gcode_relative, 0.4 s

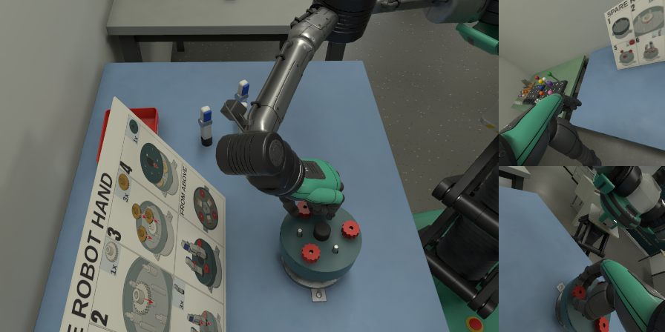R 523 -210 109, 0 0 -100, -95 31 0, 18, tips 15 30 124, 24 63 125, 6 63 125, -10 40 61, -21 40 55. L 542 178 242, 0 0 -100, -100 0 0, 96, tips 15 12 123, 21 -106 124, 4 -106 125, -12 -107 122, -28 -104 102. Base. Camera 849 8 686, -42 -46 -78, -75 66 2

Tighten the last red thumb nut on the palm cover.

T1 G91 G1 X0.0 Y-0.2 Z-0.6 A0.0 B-0.4 C-15.5 S3.1
T1 M100 (ring) 0.1 0.5 -3.0
T1 M100 (little) -0.7 1.2 -2.4
